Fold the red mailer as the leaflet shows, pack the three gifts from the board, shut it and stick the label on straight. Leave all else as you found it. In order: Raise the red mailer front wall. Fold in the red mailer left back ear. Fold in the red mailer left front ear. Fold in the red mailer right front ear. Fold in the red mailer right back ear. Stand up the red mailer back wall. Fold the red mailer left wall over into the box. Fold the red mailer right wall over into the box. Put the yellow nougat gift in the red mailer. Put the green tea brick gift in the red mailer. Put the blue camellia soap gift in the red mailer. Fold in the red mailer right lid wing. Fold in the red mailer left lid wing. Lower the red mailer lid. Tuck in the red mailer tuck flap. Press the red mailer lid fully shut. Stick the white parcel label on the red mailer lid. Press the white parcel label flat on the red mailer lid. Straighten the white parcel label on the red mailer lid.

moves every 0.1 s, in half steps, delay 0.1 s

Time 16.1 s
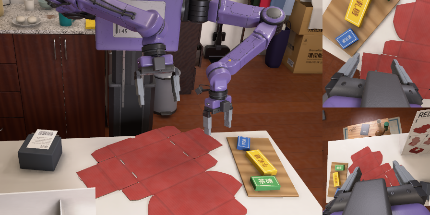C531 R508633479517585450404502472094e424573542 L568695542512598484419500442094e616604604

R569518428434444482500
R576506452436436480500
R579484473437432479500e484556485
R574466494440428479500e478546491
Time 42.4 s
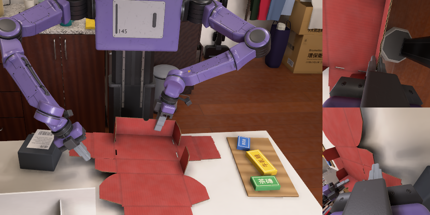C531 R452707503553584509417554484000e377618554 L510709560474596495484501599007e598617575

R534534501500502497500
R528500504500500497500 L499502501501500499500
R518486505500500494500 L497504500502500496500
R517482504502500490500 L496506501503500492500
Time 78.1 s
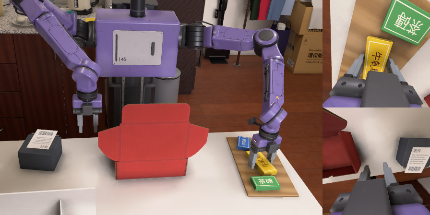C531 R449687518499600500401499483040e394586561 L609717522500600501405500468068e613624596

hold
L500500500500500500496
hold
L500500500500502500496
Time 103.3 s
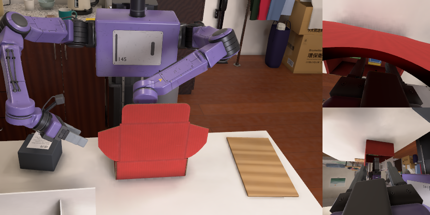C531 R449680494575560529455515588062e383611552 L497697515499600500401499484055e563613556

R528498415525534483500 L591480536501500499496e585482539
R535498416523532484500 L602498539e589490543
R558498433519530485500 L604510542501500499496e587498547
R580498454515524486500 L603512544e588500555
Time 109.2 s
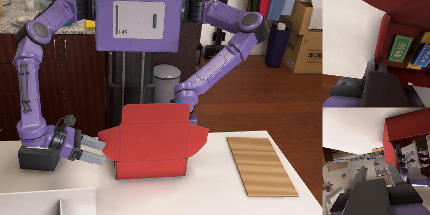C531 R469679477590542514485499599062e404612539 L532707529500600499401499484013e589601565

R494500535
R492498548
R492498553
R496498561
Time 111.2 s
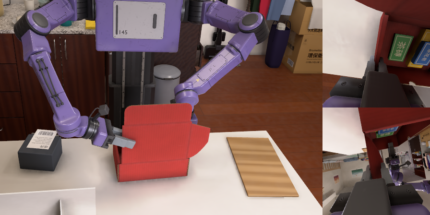C531 R490679495588542521477499597028e404604538 L532707529500600500402500482013e588601565

R500500500500502500490
R500500500500500500497
hold
hold
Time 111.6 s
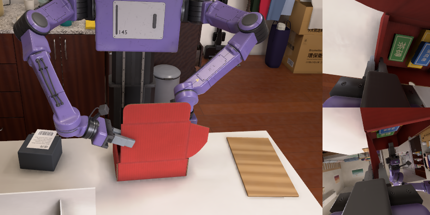C531 R490679495588542521478499597016e403604538 L532707529500600500401500483013e588601565

hold
R500500500500500500492
R500500500500500500492
R503500500500502500495
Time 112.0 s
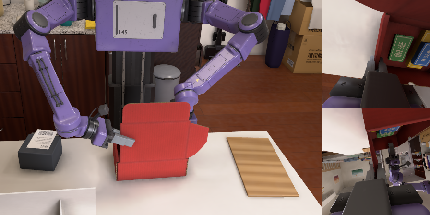C531 R489679495588542521477499597010e404604538 L532707529500600500401500483013e588601565

R503500500500502500495
hold
hold
R500500500 L499500501499502501521
R500498500 L499498501
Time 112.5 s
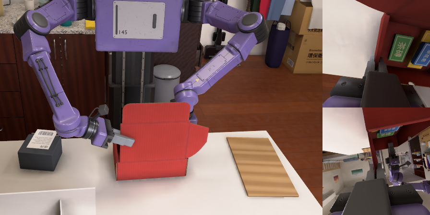C531 R489679495588542521477499597009e404604538 L532707529500600500401500484013e588601565

L500482500e508494506
L501462499e512480510
L506428497499500501500e522462521
L513408496500500506491e534454534
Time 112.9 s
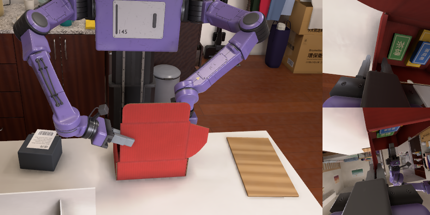C531 R489679495588542521477499597009e404604538 L532704529499600500401499484034e590599566

L533406486496498517500e561466561
L555426480495498530487e583494584
L570444473494498538500e587516597
L576454471494500541493
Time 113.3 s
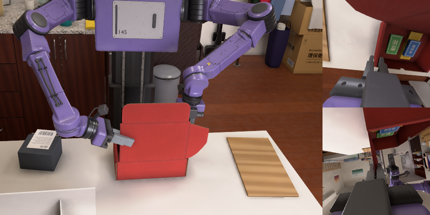C531 R489679495588542521478499597009e403604538 L536689527491600498402490484016e599594575

R500500500 L575456469494500541500
L573456468493500542491
L572456466493498542500
L570458460493498542500
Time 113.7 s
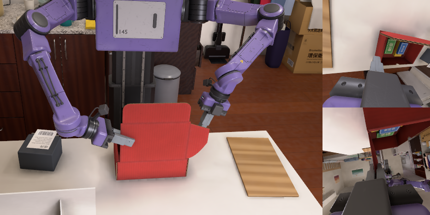C531 R489679495588542521478499597009e403604538 L550681522466594494407466484000e610598591

L555466436493500537500
L536478409494500532500
Re499500499 L510488390495500527500e463524425
Re499500499 L488494389496500522500e454530417
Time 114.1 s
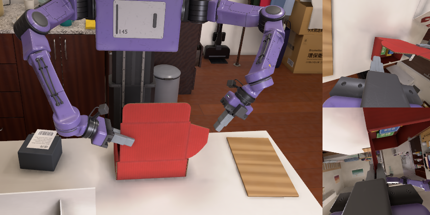C531 R489679495588542520478499598009e403604538 L560675512445583490418444486000e612601593

L448498417497500514500
L418498456
L430498504
L467500541
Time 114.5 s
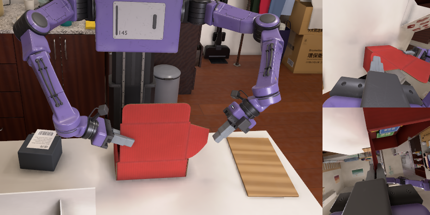C531 R489679495588542521478499597009e403604538 L554674496436576489425435487000e604605581

L495500562500498500500
L494502568
L478502564
L461502558e520498533
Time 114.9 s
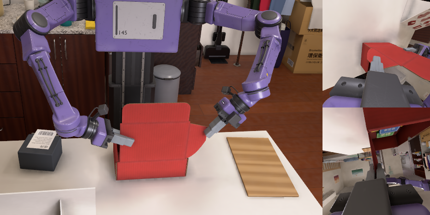C531 R489679495588542521477499597009e404604538 L550674504437577488425436486000e608603586

R499500501494504500500 L443504553e512502522
R498500507487504498500 L433506548
R498502515475504496500 L430514545
R496504522466504496500 L436520543
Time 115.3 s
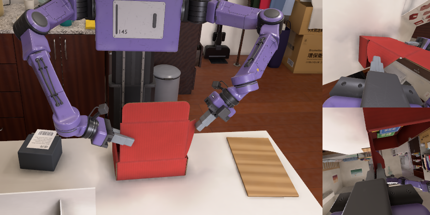C531 R489679496588542521476502597009e403604539 L541675514437577488425436486000e611603591

R495506527459504494500 L455526539
R495508530456502491500 L474528537
R495512530456502491500 L489532535
R496514528456502491500 L492534532
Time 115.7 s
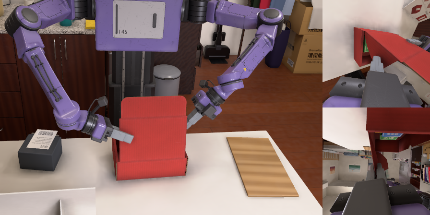C531 R488680500590543512477522595009e395602541 L533678520437577488425436486000e611603591

R498518527456502491500 L495538530
R498520527457502488500 L496540525
R498522527457500488500 L496542522
R498524524457500488500 L496544520
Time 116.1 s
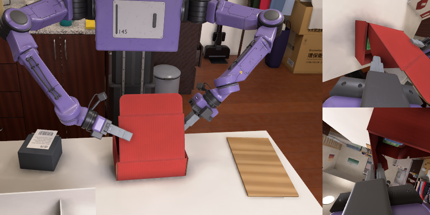C531 R487682505591541500479548585009e386607546 L532683526437576488425436486000e611604593

R498526521458500490500 L495544515
R496526520461502490500 L497542514
R498520513473502492500 L500532508
R498512507 L500516503e499510499
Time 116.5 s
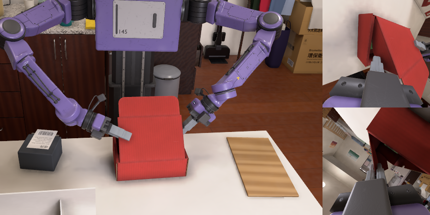C531 R487686509594533489482573566009e379617552 L531692530437576488425436486000e611607592

Le501510504
R500502500501500499500
hold
hold
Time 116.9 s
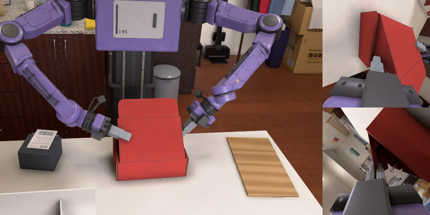C531 R487687510594531487483577562009e378620554 L531694530437576488425436486000e611608592

L526468511496500498500
L549436520492498494500
L547400527481498488500
L523388528471496480500
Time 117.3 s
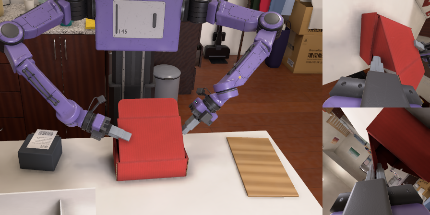C531 R487687510594531487483577562009e378620554 L535689532438577486424436487000e614606598

L493384522466496477500
L471392516464494473500
L438422503467494476500e498484491
L404454490471494480500e480478423
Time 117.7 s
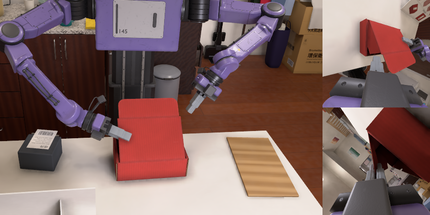C531 R487687510594531487483577562009e378620554 L536670536448580470416445496000e618602613

L380480482475496485500e460472371
L372488479478496485500e441470348
L369492479478496485500
L369494479476496486500
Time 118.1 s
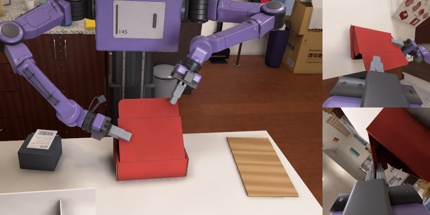C531 R487687510594531487483577562009e378620554 L518664534459580456410456502000e612597595

L369496479479498489500
L376502481483498491500
L411518498
L453536516
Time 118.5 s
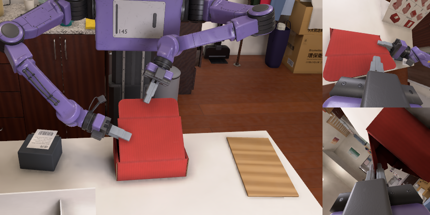C531 R487687510594531487483577562009e378620554 L495663530466577445407463506000e593594569

L486550529
L497556530e492550491
L498562521500500500500e492550491
L498568513
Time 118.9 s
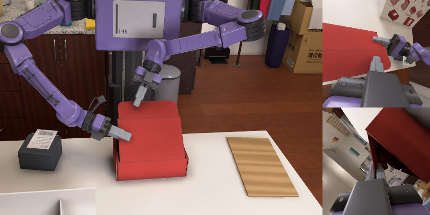C531 R487688511594531487483577561009e378621555 L489668533467576443407464506000e586599563

L501566499
L503562489
L505552485
L506544480
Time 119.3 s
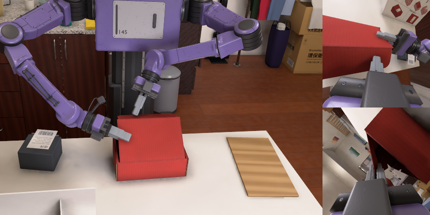C531 R486688511594531487483578561009e378621555 L489680534467575443407464506000e584606562

L508538476
R501496499503502497500 L510540472
R503502503493500495500 L508544479
R500512511480500494500 L506544492
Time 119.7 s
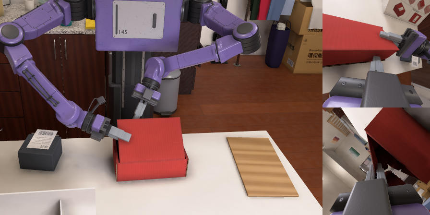C531 R486688510594531486483578561009e378621554 L489685531467575443407464507000e584609562

R498520515472500493500 L501544504
R498522515471500492500 L500540511
R498520513475498493500 L498526515
R498516510482498495500 L498510518
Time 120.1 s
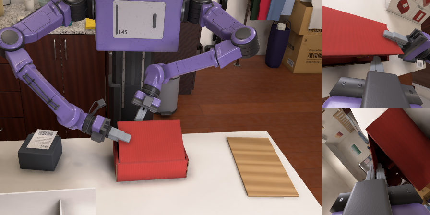C531 R486690511595526481486587548009e376628559 L489692531467576443407464506000e583613562

L500500511
R498510507
hold
hold
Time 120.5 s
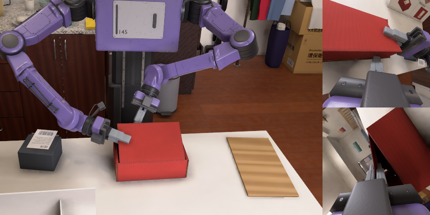C531 R486692512595522479487591541009e376631561 L489693534467576444407464506000e582615562

L505474520507498496500
L508448539517496495500
L518426538529496490500
L529426514536496489500
